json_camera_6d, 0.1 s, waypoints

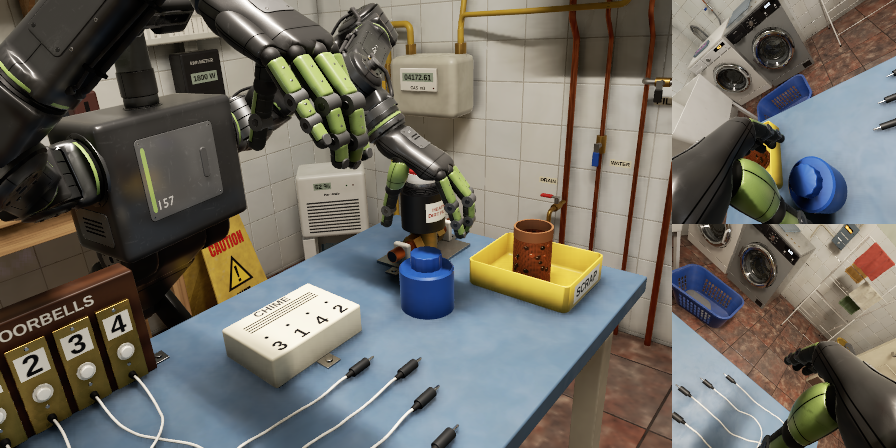R -28 -72 472, 9 92 38, 80 16 -58, 96, tips 15 -12 123, 21 106 124, 4 106 125, -13 107 122, -28 104 102. L 124 -1 755, 9 92 38, -87 -12 48, 96, tips 15 9 124, 21 -102 125, 4 -103 126, -12 -103 122, -28 -102 103. Base. Camera 430, -9 -92 -38
{"right": {"position": [-0.028, -0.072, 0.472], "rotation": [0.599, -0.353, 0.719, 0.796, 0.163, -0.583], "gripper": 0.096, "thumb": [0.015, -0.012, 0.123], "index": [0.021, 0.106, 0.124], "middle": [0.004, 0.106, 0.125], "ring": [-0.013, 0.107, 0.122], "little": [-0.028, 0.104, 0.102]}, "left": {"position": [0.124, -0.001, 0.755], "rotation": [-0.485, 0.372, -0.791, -0.870, -0.117, 0.479], "gripper": 0.096, "thumb": [0.015, 0.009, 0.124], "index": [0.021, -0.102, 0.125], "middle": [0.004, -0.103, 0.126], "ring": [-0.012, -0.103, 0.122], "little": [-0.028, -0.102, 0.103]}, "base": [0.000, 0.000, 0.000]}

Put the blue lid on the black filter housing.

{"right": {"position": [-0.028, -0.074, 0.473], "rotation": [0.599, -0.352, 0.719, 0.796, 0.162, -0.584], "gripper": 0.096, "thumb": [0.015, -0.012, 0.123], "index": [0.021, 0.106, 0.124], "middle": [0.004, 0.106, 0.125], "ring": [-0.013, 0.107, 0.122], "little": [-0.028, 0.104, 0.102]}, "left": {"position": [0.126, 0.009, 0.760], "rotation": [-0.486, 0.369, -0.792, -0.870, -0.114, 0.480], "gripper": 0.096, "thumb": [0.015, 0.010, 0.123], "index": [0.022, -0.103, 0.126], "middle": [0.004, -0.103, 0.126], "ring": [-0.012, -0.103, 0.121], "little": [-0.028, -0.101, 0.104]}, "base": [0.000, 0.000, -0.001]}
